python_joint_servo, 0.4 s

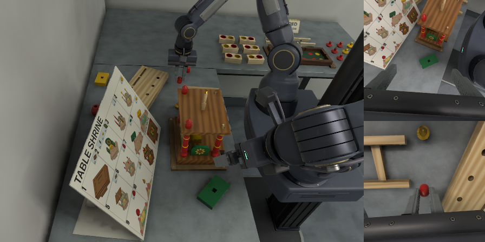R joints 29 28 17 111 -42 44 -74, 412 -317 872, 1 0 -100, 100 0 1, 18. L joints -15 -12 -29 107 6 77 -88, 333 273 1125, 16 -50 -85, -95 -31 0, 110. Torso joints 516. Base. Camera 532 621 1587, -11 -69 -72, -99 6 10
right.servo_j([0.507, 0.495, 0.292, 1.939, -0.725, 0.762, -1.288])
right.gripper.move(0.018)
left.servo_j([-0.269, -0.210, -0.509, 1.866, 0.110, 1.339, -1.541])
left.gripper.move(0.110)
torso.move(0.516)
base.move(0.000, 0.000, 0.000)

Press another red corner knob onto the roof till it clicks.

right.servo_j([0.379, 0.311, 0.384, 2.041, -0.610, 0.904, -1.181])
right.gripper.move(0.000)
left.servo_j([-0.269, -0.209, -0.510, 1.865, 0.111, 1.338, -1.541])
